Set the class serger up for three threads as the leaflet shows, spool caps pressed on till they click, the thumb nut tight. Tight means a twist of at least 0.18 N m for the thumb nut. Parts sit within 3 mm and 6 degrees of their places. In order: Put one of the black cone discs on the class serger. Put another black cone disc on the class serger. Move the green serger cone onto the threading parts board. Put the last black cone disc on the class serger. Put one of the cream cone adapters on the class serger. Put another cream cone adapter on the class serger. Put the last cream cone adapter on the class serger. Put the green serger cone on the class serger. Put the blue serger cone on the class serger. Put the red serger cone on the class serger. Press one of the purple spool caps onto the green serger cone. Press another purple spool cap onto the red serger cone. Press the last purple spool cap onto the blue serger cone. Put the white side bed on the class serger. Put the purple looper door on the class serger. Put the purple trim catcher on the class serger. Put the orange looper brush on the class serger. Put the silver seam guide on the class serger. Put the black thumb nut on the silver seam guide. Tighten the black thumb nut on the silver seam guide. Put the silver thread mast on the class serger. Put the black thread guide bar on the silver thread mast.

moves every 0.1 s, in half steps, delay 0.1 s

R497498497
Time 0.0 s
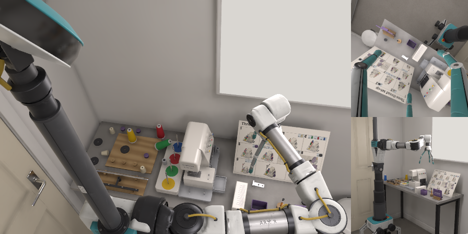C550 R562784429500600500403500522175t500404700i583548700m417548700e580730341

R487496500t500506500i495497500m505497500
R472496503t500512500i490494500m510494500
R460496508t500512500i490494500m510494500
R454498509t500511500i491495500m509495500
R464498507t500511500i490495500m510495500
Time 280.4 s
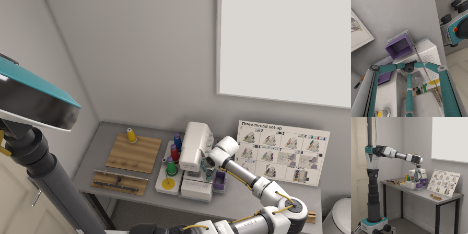C550 R506852449474596514408480465029t500480700i518511699m481511699e568768359

R498498499487548507500t500501500i497498500m504498500
R496498499480574509500t500504498i496498498m504497498
R497498497473600514500t500508497i490495496m508495497e500498500
R497498497469618516500t500510497i488494496m509494496
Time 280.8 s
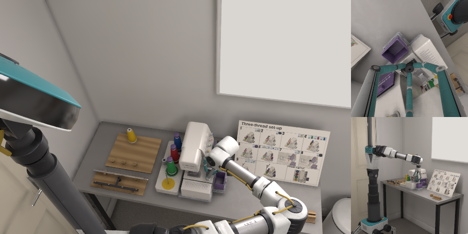C550 R506852449474596513403474497022t500482699i516508699m486508699e568768359

R497498497466624516500t500510497i488494496m509495497
R495496496465626518500t500511497i486493495m511494496
R494496498465626518500t500512496i484491493m512493495
R494498498466626519500t500513496m511491496
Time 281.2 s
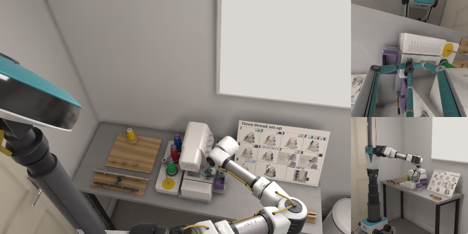C550 R507852449475596514428472564020t500483699i516508699m488509697e568769359

R494498498466628519500i482492493m508490497
R493498497465628521500i481494493m506490498e500500500
R493496497464628519500e501500498
R493496499464626519500e501500498
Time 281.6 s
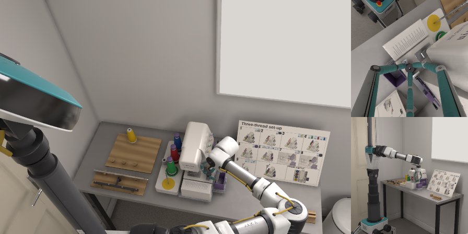C550 R507852449475596514492484598020t500483699i515508700m488508697e568770359

R493496499466626519500i483491492m510493497
R493496499466626519500
R493496499466628519500
R494496501466628519500
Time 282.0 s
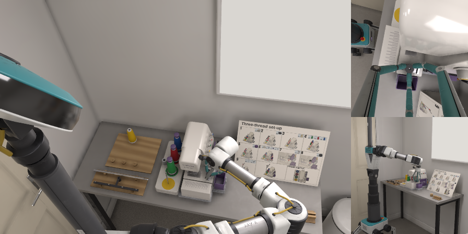C550 R507852449475596513560505580019t500483699i514508699m486507697e568770359

R494496501466628519500m512494497e502500494
R494496501466628519500
R494496501466628519500
R496498502466628519500i482495494m511492497
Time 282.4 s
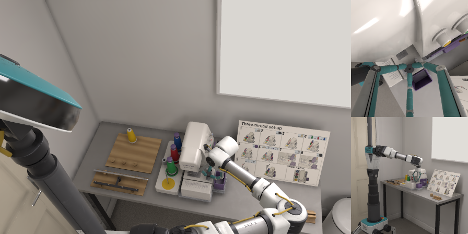C550 R506852449475596513596523517019t500484699i516506698m487509697e568771359

R496500502468620518500
R496500502476588514500
Rm513491495
hold
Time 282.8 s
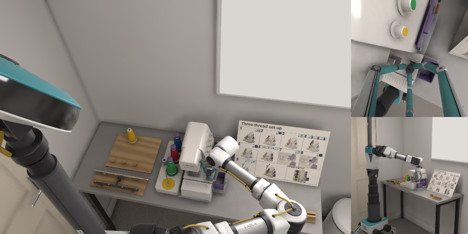C550 R506852449474596513584529455019t500485698i514509698m485509698e567772358

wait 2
Rt500510497i485491495m515491495
R497498497t500505499i492495498m508496498
R500492497t500501500i499500500m500500501
R500488497505476497500t500499500i500501500m499500500
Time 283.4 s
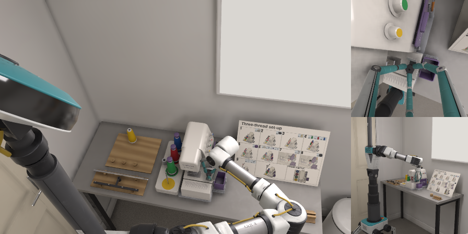C550 R506852449474596513582529451020t500484698i514509698m485509699e567772358

R501484496518436491500t500499500i501501500m499501500e505484497
R501484496528398484500t500498500i501501500m499501499
R500486497535376482500
R500492497536368481500t500497500i501500500m499501500
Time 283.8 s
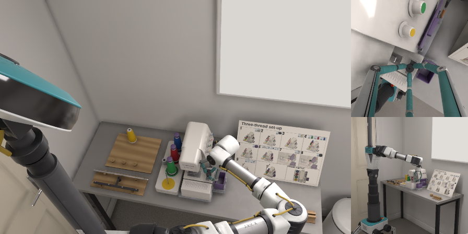C550 R507850449474596513593529478023t500483699i515510698m484509699e568770358

R498496499536364481500t500497500i502500500m498501500
R498498499536364481500t500497501i503501501m498501501
R498498499536364481500
R498498499535364482500e503490500
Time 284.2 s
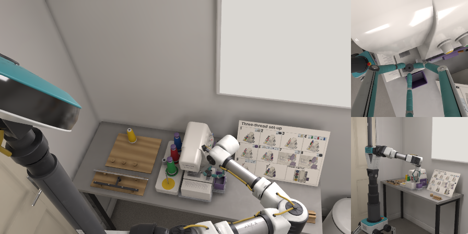C550 R507849449474596513583515553029t500479699i517511699m482511699e568770358

R498496499536364481500i501500500
R498496499538366482500
R497496497538366482500
R497498497536364481500
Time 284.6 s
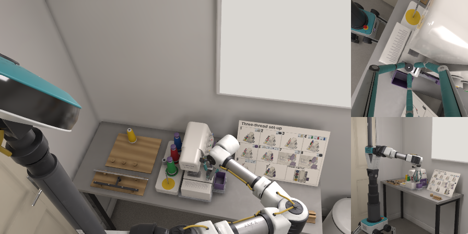C550 R507849449474596513522492597031t500478700i519511699m481511700e568769358

R497498497536364481500t500499500
R497498497536364481500
R497498497536366481500
R497498497536366481500e502488501
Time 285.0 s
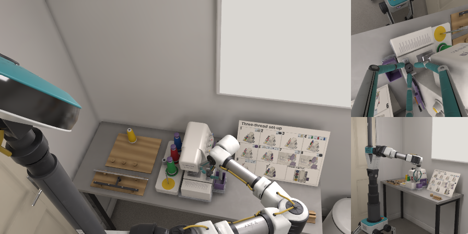C550 R507849449474596513447474581031t500477700i519511699m481511700e568768358

R498498499536364481500
R497500500536364481500
R496506499536364481500
R493512499531388484500
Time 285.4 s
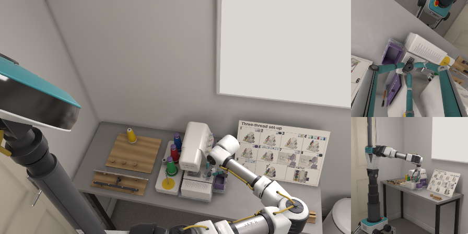C550 R507849449474596513405472515032t500477700i519511699m481511700e568767359

R494514501520430491500
R494510501509468495500
hold
hold
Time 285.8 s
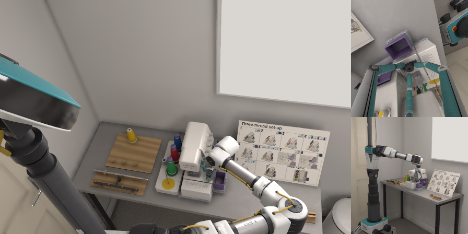C550 R506852449474596513409480465032t500477700i519511699m481511700e568768359

hold
R498500496499508502500t500503500i498499500m503499500
R498500496496516502500t500505500i496498500m504497500
R500498497491532505500t500505500m504497500
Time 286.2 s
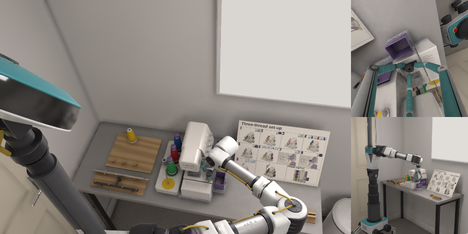C550 R506852449474596513409480464030t500478700i519511699m482511700e568768359

R498496499487548507500t500502500i499499500m502499500
R498498499480574512500t500506498i494497498m507496497
R497498497473600514500t500508497i492495497m509495496
R497498497469616516500t500507497i493496497m507496497
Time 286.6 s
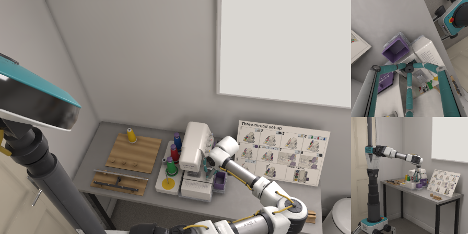C550 R506852449474596513404475489023t500481700i516509699m486509699e568769359

R495496496466624516500t500507498i491495497m508495498
R495496496466626516500t500508498i489495496m509494497e501498498
R495496496465626518500t500510497i487494495m509492496
R495498496465626518500t500512496i484494494m508489496
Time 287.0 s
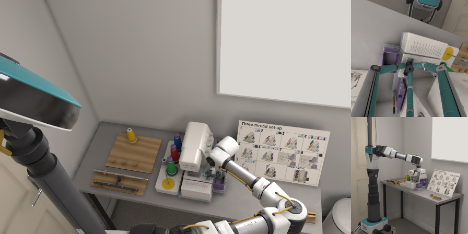C550 R507852449474596514422471556021t500482699i516507699m489510698e568769359

R497498497465628518500t500513496i482496494m509485495
R496498499465628518500i482499494m508483495
R497498497466628519500i481500494m505482496
R497500497465628521500i480501494m504481496
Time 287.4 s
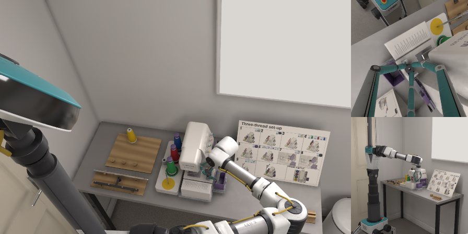C550 R506852449475596514482481597019t500483698i516504699m491512697e568770359

R497502497464628519500i481501494m507481495
R500500497464628519500i484499495m510483495e500500500
R498500496464628519500
R498500496465628518500
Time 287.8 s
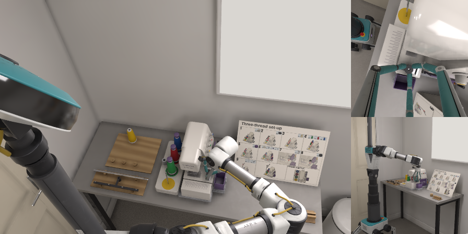C550 R506852449474596514553502585019t500483699i513507698m486509697e568771359

R497502495465626518500
R497502495465626518500
R497500495465626521500
R497502495465628521500i485500496m512485496e501500496
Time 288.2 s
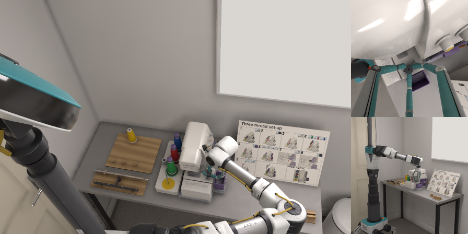C550 R507852449475596514594521527019t500483699i513506698m485508698e567772359

R495504496466620519500
R494504495474588513500t500510497i486497496m516486494
Ri490490496m519494494
hold
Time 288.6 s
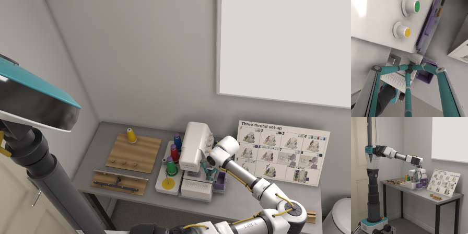C550 R507851449474596514586529459016t500488697i510510697m482505699e568772358

hold
hold
Ri487493495m516491493
R494502498t500504499i494496498m508495497
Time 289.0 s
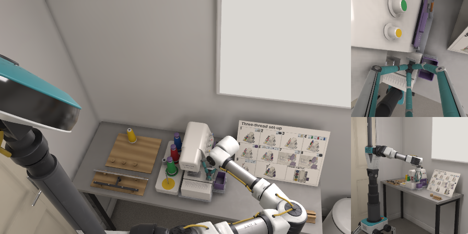C550 R507851449474596513582529451016t500488697i512508697m484507699e567772358

R495498496t500499500i500500501m500500501
R497492495505476497500i501500500m499501500
R498486496518436491500t500498500i501501500m499501500
R498484496529398487500t500497500i501501499m498501499
R500488497534376484500t500497500i501500499
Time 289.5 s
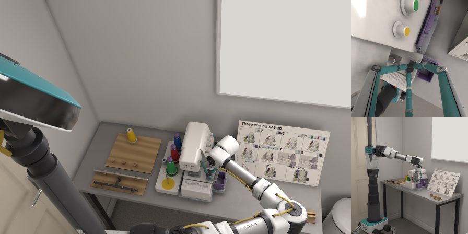C550 R507850449474596513591529469020t500486697i514510698m483508700e568771358

R500492497536368481500i502500500m498501500
R500496497536366481500t500496501i503501501m498502500e503490500
R498498499536366481500t500495502i503501502m499502500
R498498499536366481500i503501501m500502500
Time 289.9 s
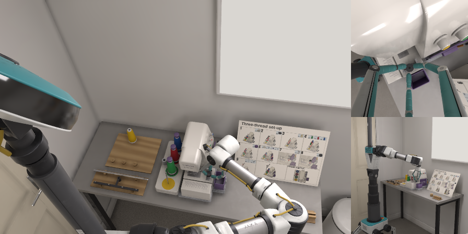C550 R507849448474596513588518544027t500482698i516510698m480509699e568770358

R498498499536366481500t500497501
R498496499536366481500
R497496497535366482500
R497496497535366482500
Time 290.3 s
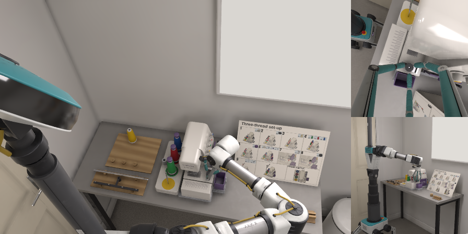C550 R507849449475596514533495594031t500478699i519511699m481511699e568770358

R497498497536366481500e503492497
R498498499538366482500
R498498499536366481500
R498498499536366481500
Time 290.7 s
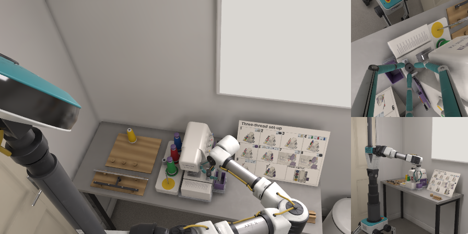C550 R507849449474596514458476587031t500478699i519511699m481511699e568769358

R498498499536366481500
R497498497536366481500
R497500497536366481500e502492501
R494506501536366481500
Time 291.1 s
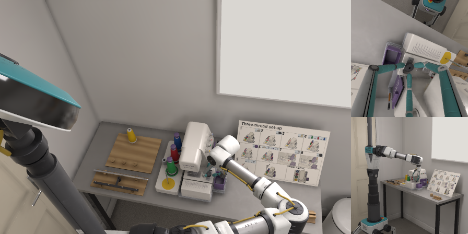C550 R507850448474596514408471528031t500478699i519511699m481511699e568769358

R494510501531388484500
R492514501519428490500
R494510501
R496506499
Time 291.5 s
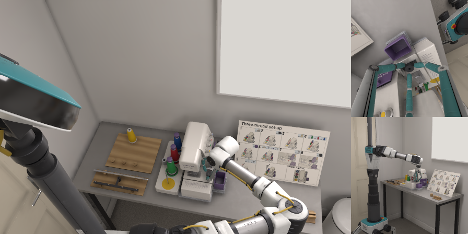C550 R506852449474596513407479468031t500478699i519511699m481511699e568768359

hold
hold
hold
R497498497499508502500t500502500i499499500m502499500
R498496499497518503500t500504500i497498500m504498500
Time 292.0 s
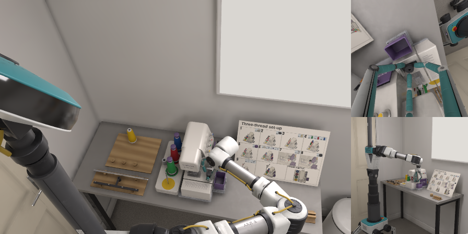C550 R506852449474596513408480466031t500478699i519511699m481511699e568769359

R498496499493532505500m504498500
R498496499487548507500t500504500i497498500m503498500
R497498497478574511500t500503499i497498499m504498499
R497498497473600514500t500508498i490495497m510495497
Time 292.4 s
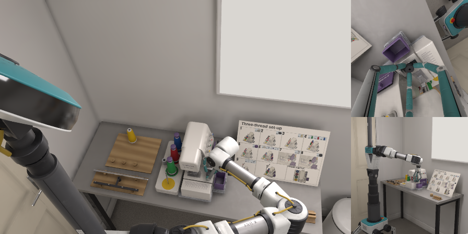C550 R506852449474596514404476486023t500481699i516509699m485509699e568769359

R495498496469616516500t500512496i483492494m515491494
R495496496468624518500i485493495m513492495
R495496496466624516500t500512496i484492494m514492494e501498498
R495498496465626518500
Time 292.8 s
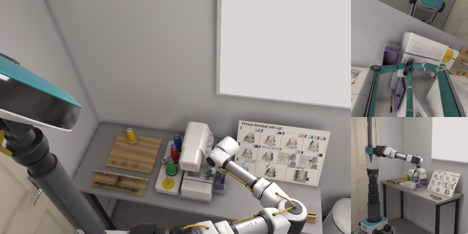C550 R507852449474596514419471551020t500483699i516508699m488509698e568770359

R494498498465626518500i482493493m510489495
R494498498466626519500i481496493m508485495
R496498499466626519500i481499494m506483496
R496498499466626519500i480501494m504482497
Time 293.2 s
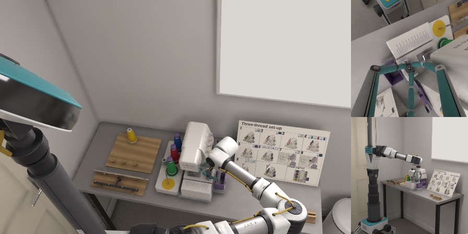C550 R507852449475596514476480595019t500483698i517504699m492512697e568770359

R496500499464626519500
R498500499464626519500m509484496e499500502
R497500497464626519500
R498500496465626518500i484498494m512487495
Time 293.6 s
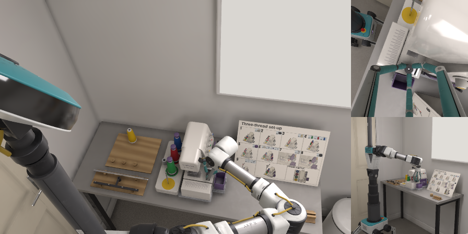C550 R506852449475596514546500589019t500483699i513507699m485508698e567771359

R498500496465626518500
R497500497465626518500
R495500496466626519500
R495500496466626519500i485500495m512487496
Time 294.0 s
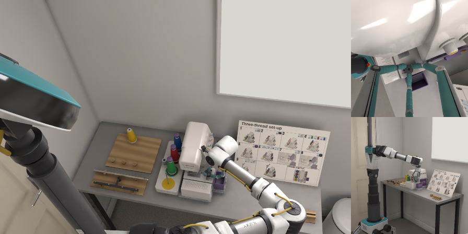C550 R506852449475596513592519535019t500483699i513506698m485508698e567772359

R497502495466626519500e502500494
R497504495466620519500i488493495m517491494
R495504496474586513500
R494504495487548507500
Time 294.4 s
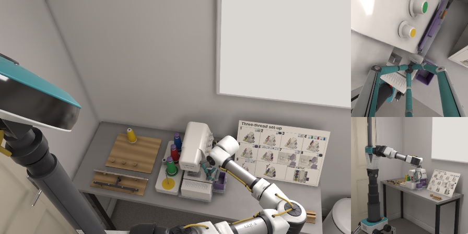C550 R507852449474596513589529464016t500488696i512508697m484508699e567772358

R494502498
Ri485495495m513489494
Ri484496495m513488494
hold
